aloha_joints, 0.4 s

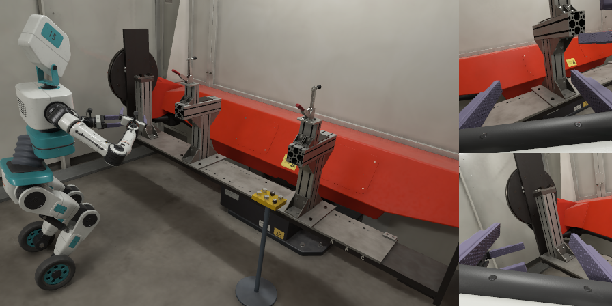R joints 44 53 -60 113 -17 11 -77, 512 -20 367, 45 89 8, 84 -39 -38, 128. L joints 51 54 -95 131 -47 -64 -78, 503 110 286, 95 -32 0, -32 -95 0, 128. Torso joints 194. Base. Camera -377 -1906 1043, 61 68 -41, 76 -64 7
[0.892, 0.936, -1.656, 2.281, -0.826, -1.124, -1.360, 1.00, 0.774, 0.916, -1.042, 1.969, -0.289, 0.189, -1.352, 1.00, 0.194, 0.000, 0.000, 0.000]

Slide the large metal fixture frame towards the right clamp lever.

[0.892, 0.939, -1.656, 2.281, -0.826, -1.122, -1.358, 1.00, 0.990, 0.906, -1.185, 1.941, -0.488, 0.284, -1.432, 1.00, 0.194, 0.000, 0.000, 0.000]
